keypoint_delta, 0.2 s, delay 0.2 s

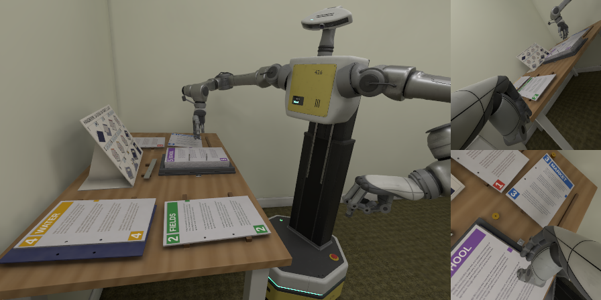R -133 305 1161, 13 76 -64, -13 65 75, 25, tips 15 31 134, 26 72 136, 7 72 136, -11 44 71. L 333 307 481, -36 93 11, 89 37 -27, 0, tips 22 -47 87, 19 -52 135, 6 -47 80, -11 -43 72. Base. Camera 1180, 2 31 95, 100 -6 0

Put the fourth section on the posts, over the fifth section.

R516479462493497498496493490t500500500i500499500m500498500r500500500 L500501499500499501500499501t500500500i499500500m500501501r500500500 B500500500
